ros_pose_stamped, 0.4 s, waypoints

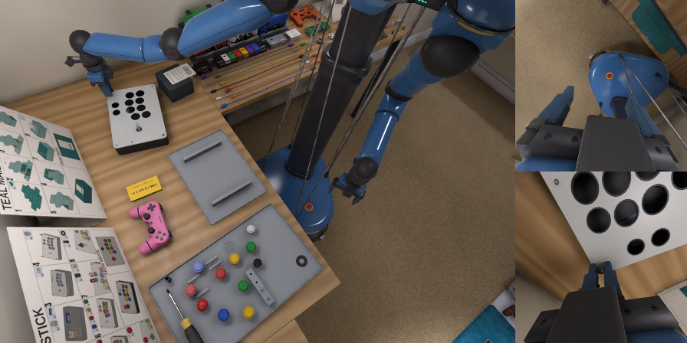R 293 -789 846, 0 0 -100, 84 54 0, 14. L 180 216 710, 0 0 -100, 0 -100 0, 94. Base. Camera 782 44 1734, -45 -15 -88, -45 89 8
right_pose: {position: {x: 0.2928, y: -0.7887, z: 0.8460}, orientation: {x: -0.480, y: -0.877, z: 0.000, w: 0.000}}
right_gripper: {position: 0.0145}
left_pose: {position: {x: 0.1796, y: 0.2164, z: 0.7101}, orientation: {x: 1.000, y: 0.000, z: 0.000, w: 0.000}}
left_gripper: {position: 0.0940}
base: {forward: 0.0000, left: 0.0000, turn_left: 0.000}

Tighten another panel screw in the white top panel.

right_pose: {position: {x: 0.2928, y: -0.7888, z: 0.8487}, orientation: {x: -0.478, y: -0.878, z: 0.000, w: 0.000}}
right_gripper: {position: 0.0228}
left_pose: {position: {x: 0.1795, y: 0.2167, z: 0.7108}, orientation: {x: 1.000, y: 0.000, z: 0.000, w: 0.000}}
base: {forward: 0.0003, left: 0.0004, turn_left: 0.000}
